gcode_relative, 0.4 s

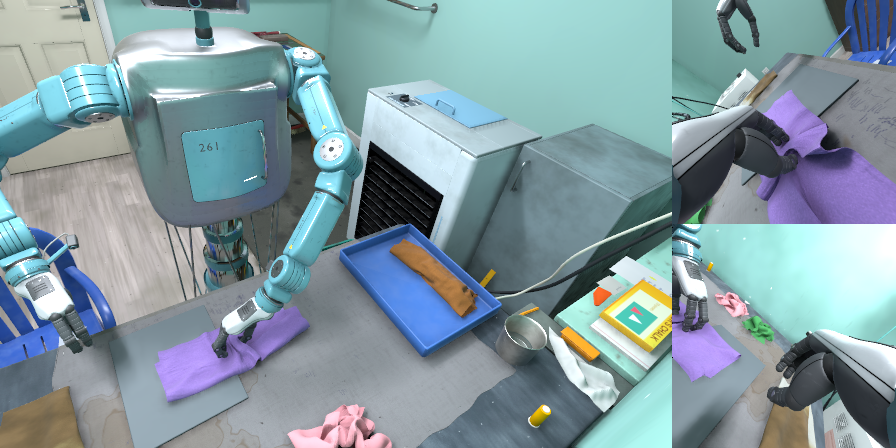R 365 -389 144, 32 14 -94, 93 16 34, 25, tips 15 27 124, 21 67 125, 4 67 125. L 438 -113 20, 0 -7 -100, 0 100 -7, 30, tips 17 -39 123, 20 -83 129, 5 -85 125. Base. Camera 945 -253 814, -62 46 -64, 53 84 9

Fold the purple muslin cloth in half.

T1 G91 G1 X0.0 Y0.0 Z0.0 A0.0 B0.0 C0.0 S25.6
T2 G91 G1 X0.3 Y-5.8 Z0.4 A-0.7 B0.0 C0.0 S53.2
T2 M100 (thumb) -3.0 30.0 5.2
T2 M100 (index) 0.8 -11.9 -1.0
T2 M100 (middle) -1.0 -2.4 0.7
